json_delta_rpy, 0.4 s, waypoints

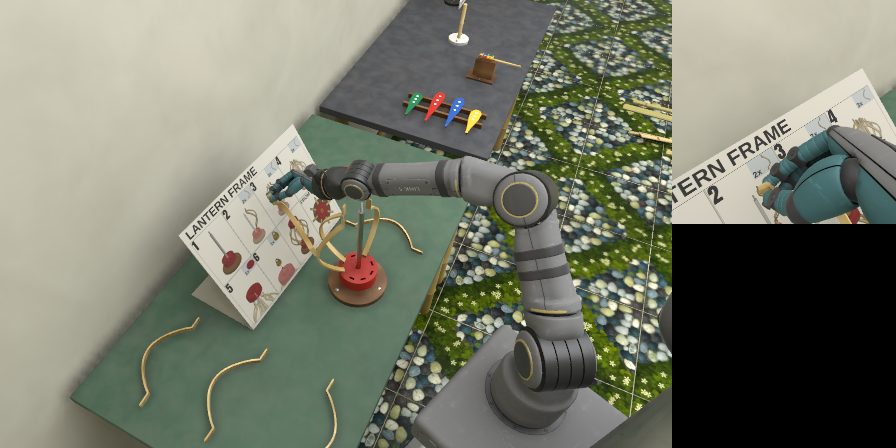R 680 88 270, 37 79 -49, 84 -52 -19, 0, tips 13 34 104, 21 44 105, 6 45 105. Base. Camera 49 503 1066, 46 -44 -77, -69 -72 0

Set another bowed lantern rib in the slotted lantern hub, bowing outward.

{"arm": {"position": {"x": -32.6, "y": -75.6, "z": 41.1}, "rotation": {"roll": 4.6, "pitch": -14.0, "yaw": 3.1}, "thumb": {"thumb_x": 4.8, "thumb_y": 28.2, "thumb_z": -15.2}, "index": {"index_x": -5.3, "index_y": -15.0, "index_z": -7.6}, "middle": {"middle_x": -2.2, "middle_y": -14.1, "middle_z": -8.2}}, "base": {"forward": -0.1, "left": 0.0, "turn_left": 0.0}}
